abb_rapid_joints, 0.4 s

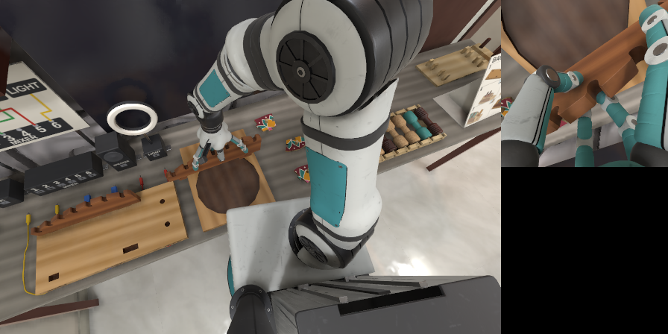R joints -33 15 128 1 37 20, 399 228 169, 0 1 -100, 97 23 0, 13, tips 0 -16 146, 89 -29 145, 8 11 146, -7 11 146, -89 -29 145. Torso joints 679. Base. Camera 2 180 843, 43 -7 -90, -16 -99 0
MoveAbsJ [-33.4,14.7,127.6,0.7,37.4,19.5], vmax, fine, tool0;
g_MoveTo 12.6;
Set_thumb [0.0,-16.2,146.1];
Set_index [88.6,-28.7,144.8];
Set_middle [8.0,11.0,145.5];
Set_ring [-7.4,10.9,146.0];
Set_little [-89.3,-29.0,145.4];
Set_torso [679.1];
Set_base [0.0,0.0,0.0];

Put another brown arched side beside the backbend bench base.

MoveAbsJ [-36.0,14.9,127.2,0.6,37.6,22.2], vmax, fine, tool0;
g_MoveTo 19.3;
Set_thumb [0.0,16.0,120.1];
Set_index [88.6,-28.8,144.7];
Set_middle [13.0,-12.0,134.5];
Set_ring [-10.4,-16.1,131.0];
Set_little [-89.3,-28.9,145.5];
